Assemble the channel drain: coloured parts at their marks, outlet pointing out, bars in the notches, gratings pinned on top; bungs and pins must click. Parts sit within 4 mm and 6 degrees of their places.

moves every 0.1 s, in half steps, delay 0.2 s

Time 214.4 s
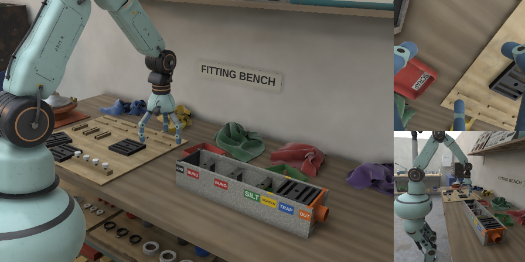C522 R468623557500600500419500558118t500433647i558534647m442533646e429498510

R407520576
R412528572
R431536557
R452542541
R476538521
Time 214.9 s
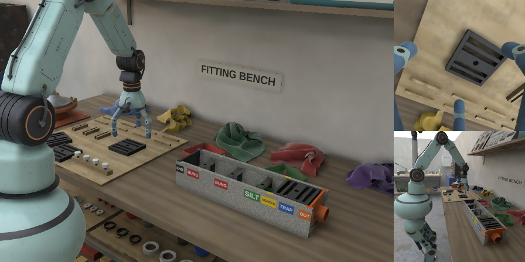C522 R443629578500600500419500558118t500433647i558534647m442533646e421504523

R493528505
R500514500
hold
hold
hold
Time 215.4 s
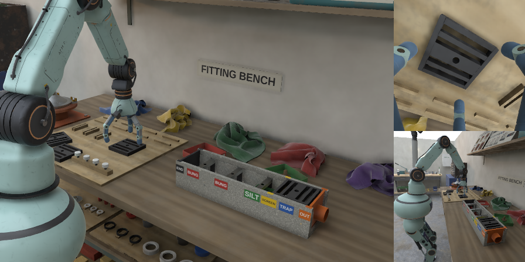C522 R438636582500600500419500558118t500433647i558534647m442533646e421507527

R502506501
R502514501
R500526500498498499500
R500532500
R499528502
R499518502
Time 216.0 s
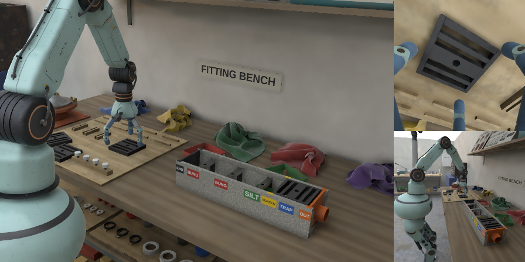C522 R438641582500600499418500558118t500433647i558534647m442533646e422510530

R500510500
hold
hold
hold
Rt500506500i496497500m505497500
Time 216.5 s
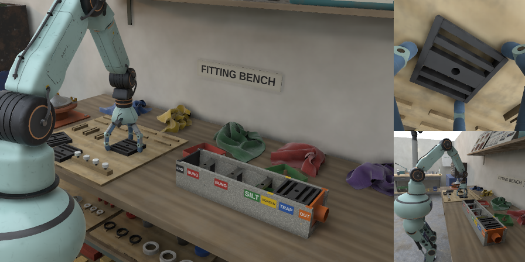C522 R438644582500600499418500558118t500433647i558534647m442533646e423512532

hold
Ri496497500m505497500
Ri500501500m501500500
Rt500505501i489494501m511494501
Rt500521499i468482497m532482497
Rt500537495i451472487m549472487
Rt500540493i447472484m553472483
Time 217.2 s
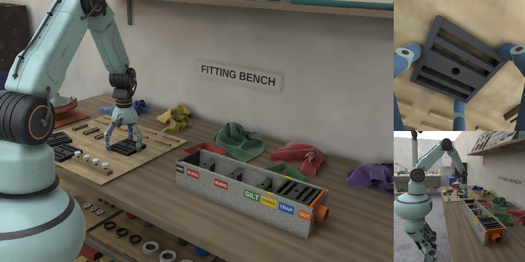C522 R438644582500600499418500558106t500440647i554530647m447529647e423512532

Ri447476484m553476483
Rt500531493i445479483m554480482
Rt500527494i444480483m555481482
hold
Ri443480482m556482481
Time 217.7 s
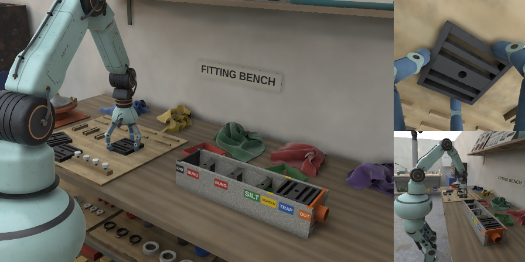C522 R438644582500600499418500558094t500451647i553524647m448523647e423512532

R500494500
R501484498t500525495i443481482m557482481
R509468491500504500500t500524495i444482483m556482482
R525456477500508500500
R546448463500514500500t500523496i444483484m556483483
R563450447500520500500
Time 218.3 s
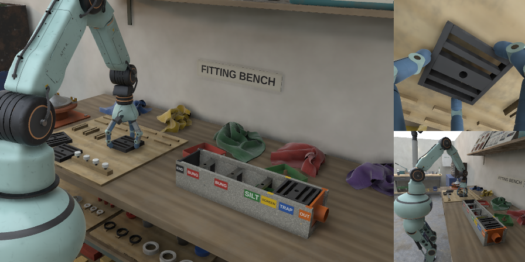C522 R442637579500600499421500561094t500452647i553525647m448524647e423508527

R575456437500526500500t500521496i443482483m557483482
R579462433500530500500
R583466430498534499500i443482483m557484482
R582470432498534499500t500519497i443483483
R582472432498536499500
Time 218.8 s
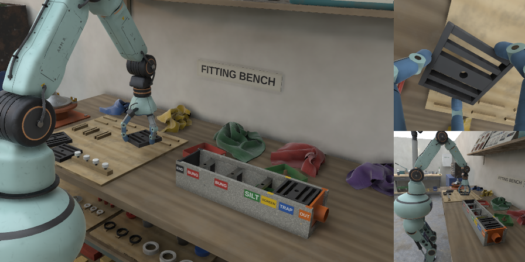C522 R464627561500600500441500581094t500453647i554526647m448525647e429500513

R582474432498538499500t500518497i443484483m557485482
R586474429501540498500i442484483
R583478430501538498500t500517497i442485483m557486482
R582478432498540499500t500516497
R582478432498540499500m558486482
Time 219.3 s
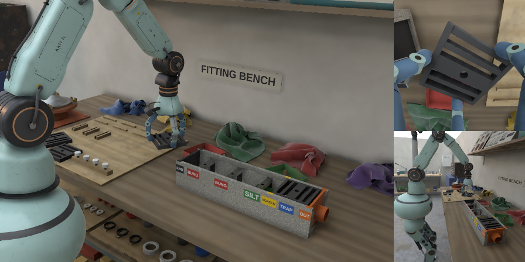C522 R484621543500600500470500596094t500453647i553526647m448526647e436498503

R583478430498540499500t500515498m558487482
R585480431500540500500i441486483
R584482433500540500500t500514498
R582482432499540497500
R583482430499538497500t500513498i440487482m558487481
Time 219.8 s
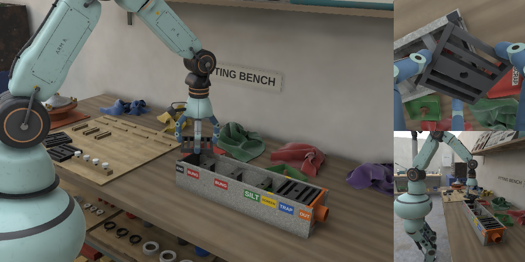C522 R508616524499600500509500600094t500453647i554527647m448526647e445500495

R583484430500536500500
R584486428500534500500
R586488429499532497500
R582494432499530497500
R583500430499530497500
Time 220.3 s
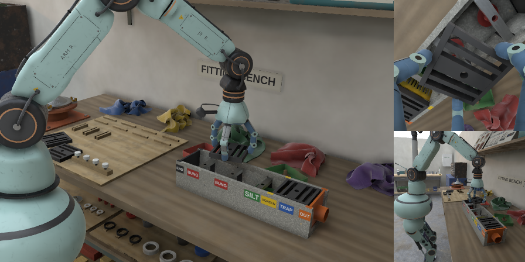C522 R531613504499600500542500591094t500453647i553527647m448526647e457506488

R573512441500524500500
R554526456500516500500
R532530473499510497500
R512524490
R500514500
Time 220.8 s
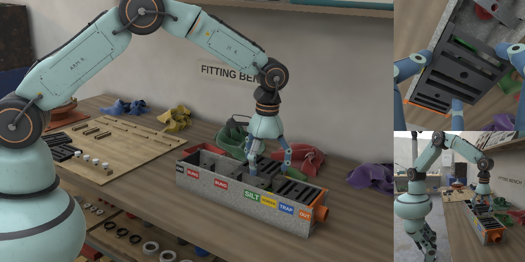C522 R548619490499600500560501580094t500453647i553527647m448526647e470517482

hold
R499498502
hold
hold
R498498499
R496500498502498501500
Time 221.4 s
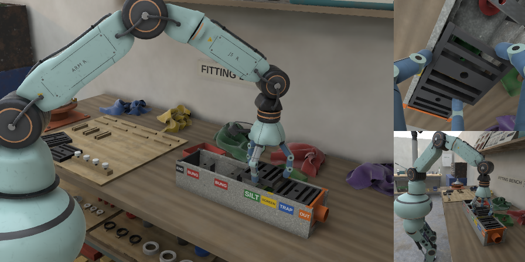C522 R548621490500600499560500580094t500453647i553527647m448526647e471518482

R496504498
R498506499
R500506500
R500506500
R500506500
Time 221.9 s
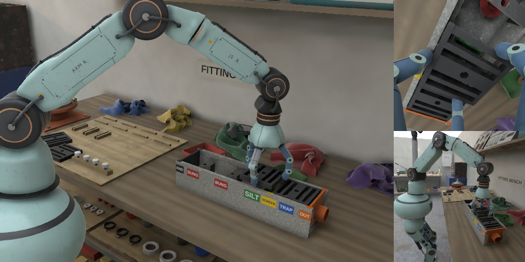C522 R548623489500600500559500581094t500453647i553527647m448526647e471519482

R499506502
R497504501
hold
R500496500
hold
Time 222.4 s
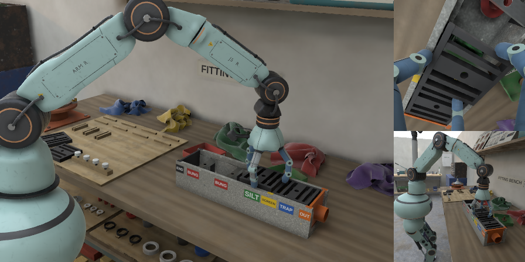C522 R548625489500600500559500581094t500453647i553528647m448526647e472519482

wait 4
R500500500t500507499i463486495m537487494
Rt500501500i497499500m503499500
Rt500498500i501501500m498501500
Rt500497500i503503500m497503500
Rt500486499i506506500m493506500
Rt500483500i507506500m493506500
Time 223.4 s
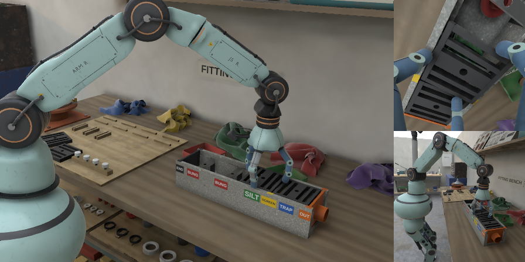C522 R548625489500600500559500581101t500450647i556529647m445528647e472520482

Ri502504500m498504500
Rt500494500i497500500m502502500
Ri497499500
hold
R500494500i499500500
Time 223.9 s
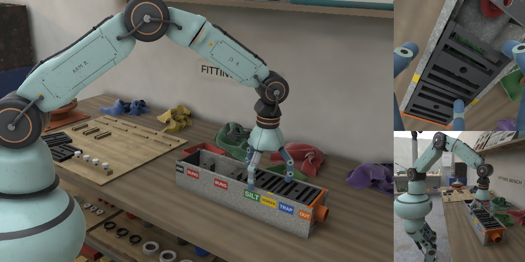C522 R548625489500600500559500581117t500434647i558533647m442533647e472520482

R500484500
R500478500
R498476499
R500480500
R500490500
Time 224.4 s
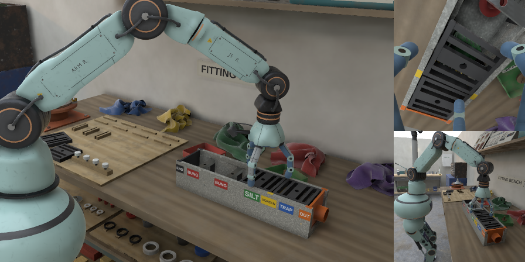C522 R547621489500600500559500581117t500434647i558533647m442533647e470518482

hold
hold
R493500505t500499500i501501500m499501500
R480500512
R461502523
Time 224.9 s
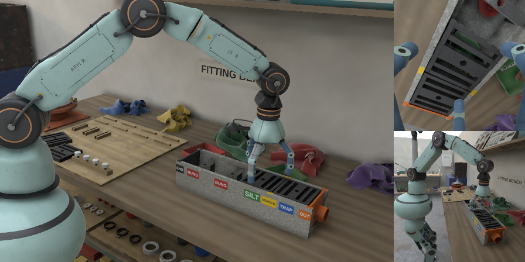C522 R547619490500600500559500581117t500434647i558533647m442533647e470517482

R444504534500502500500
R423502546
R406502556500504500500
R399504561
R394504563499504502500
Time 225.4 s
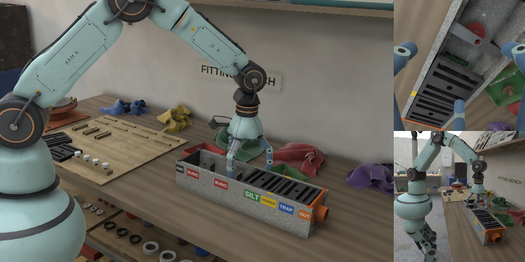C522 R527620502500600500561500579119t500433647i558533647m442534647e459507487

R394504563499506502500
R394504563502506501500
R397504562502506501500
R396504563501506503500
R396506563501506503500
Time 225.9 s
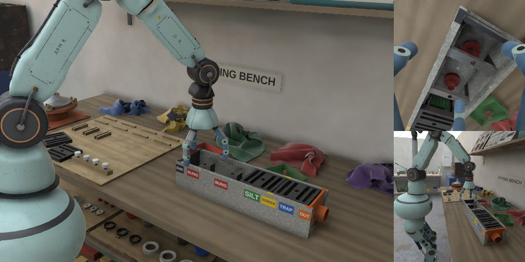C522 R500621518501600500565500576119t500433647i558533647m442534647e442497493

R394506563501506503500
R395504561501506503500
R394504563502506501500
R395504565502506501500
R394504567501506503500
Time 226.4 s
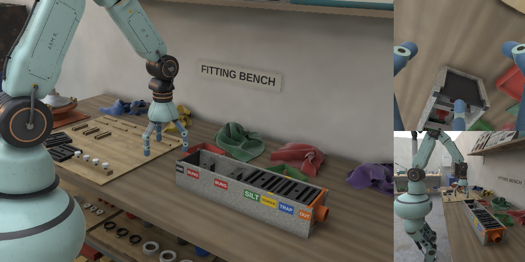C522 R471623535501600500569500572119t500433647i558533647m442534647e429493498

R392504566501506503500
R396504563502506501500
R396504563502506501500
R392506566501506503500
R395506565501506503500
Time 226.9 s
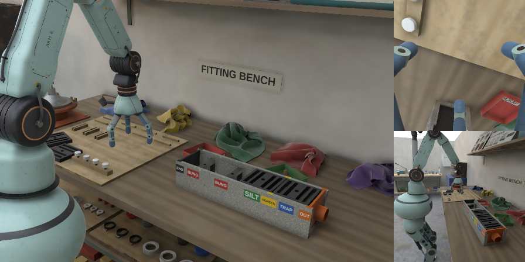C522 R438624555501600500574500568119t500433647i558533647m442534647e418492504

R396506563501506503500
R392506566501506503500
R394508567499506502500
R395510565502506501500
R395510565502506501500
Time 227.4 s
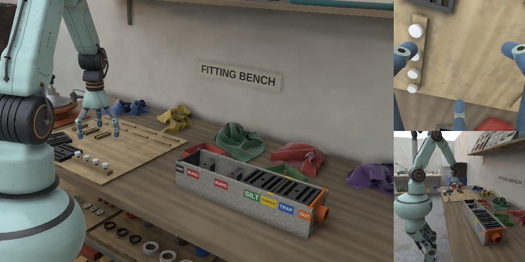C522 R409626572501600499578500563119t500433647i558533647m442534647e408496515

R392510566501504503500
R395514565501504503500
R398516563
R404520561502504501500
R424524549
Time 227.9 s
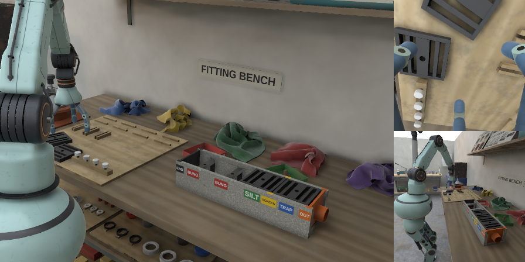C522 R383629588501600499580500560119t500433647i558533647m442534647e395504528

R444528534501502503500
R471528517
R490524506
R501514503
R502504501
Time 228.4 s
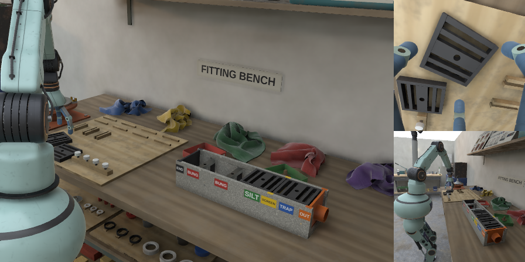C522 R370636596500600499581500559119t500433647i558533647m442534647e388513536

hold
hold
R500506500
R499514502
R499526502
R502534501
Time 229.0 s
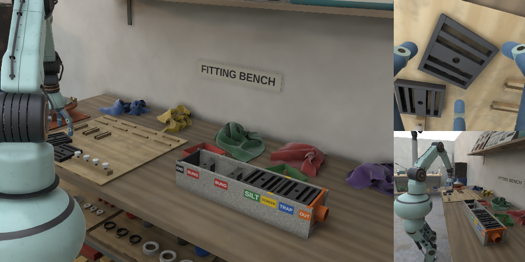C522 R370638596500600500581500559119t500433647i558533647m442534647e388514537

R502528501
R500518500
R498510499
hold
hold
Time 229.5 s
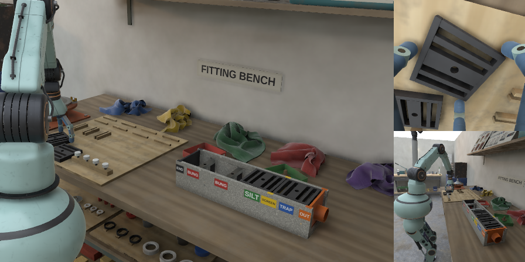C522 R371644596500600500581500559119t500433647i558533647m442534647e387517540

hold
Rt500505500i497498500m503498500
hold
Ri497498500m504498500
Ri497498500m504498500
Ri496498500m499500500
Rt500504501i492496501m508495501
Rt500521499i471484498m530483498
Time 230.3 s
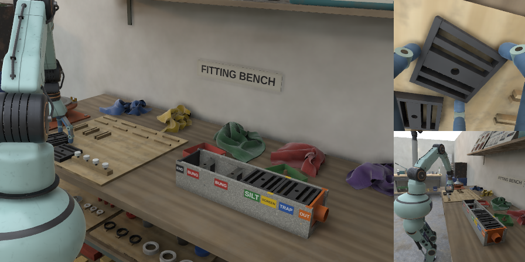C522 R370644596500600500581500559110t500438647i554531647m444532647e387517540

Rt500536495i454474489m548473489
Rt500540492i448472484m553472484
Rt500537493i448475484
Rt500530494i446479484m554479484
Ri445480483m555480483
Ri445481483m556481483
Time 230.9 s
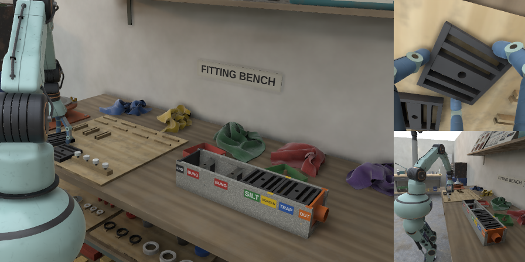C522 R370644596500600500581500559093t500452647i553523647m447524647e387517540

R502494501
R503484499t500524495i444481482m557481482
R513470493
R531458480t500523495i443482482m557481481
R555452467500498500500t500522495i443483482m557482482
R576456456500496500500
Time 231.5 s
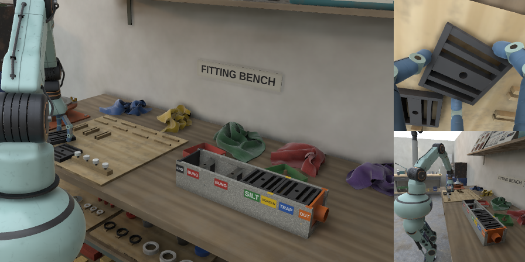C522 R372640595500600500581500559093t500452647i553524647m447525647e390513536

R586464450499496497500t500521496i444484483m556484483
R593468446499496497500
R593472446498496499500t500519497i444485484m556485484
R595476445498494499500
R595478445500494500500t500518497i443485483m556485483
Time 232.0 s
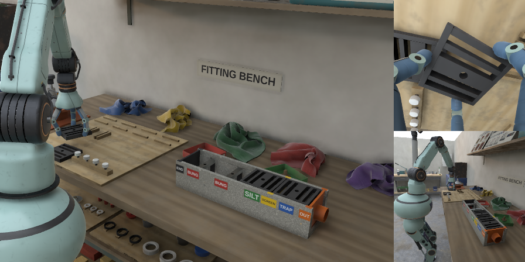C522 R394630582500600500579500561093t500453647i553525647m447525647e402501524

R595478445500494500500t500517497m557485483
R595480445499494497500i443485483
R594482447499494497500t500516497i443486483m557486483
R595482445499494497500t500515497
R595482445498494499500t500515498i443487483
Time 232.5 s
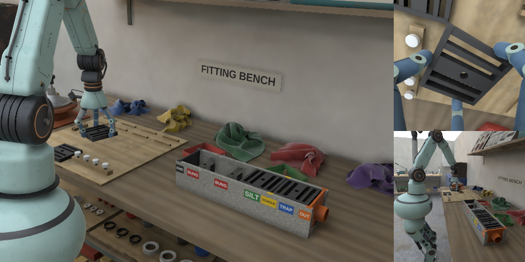C522 R421625567500600500575500566093t500453647i553525647m447526647e412494511

R595484445498494499500t500514498i442487483m557487483
R595484445499494497500i442488483m558487483
R596484444499494497500t500513498
R598484445499494497500t500512498m558488483
R598484445498494499500i442488483
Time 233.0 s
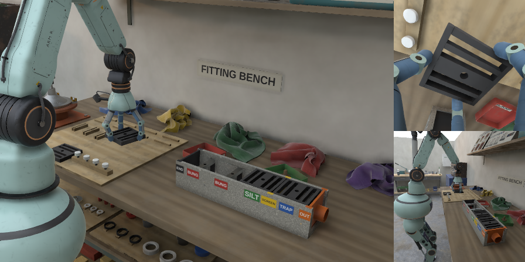C522 R447622552500600500571500570094t500454647i553526647m447526647e420492502

R597486446498494499500
R598486445499494497500
R598486445499494497500
R595486445499494497500
R597488446499494497500
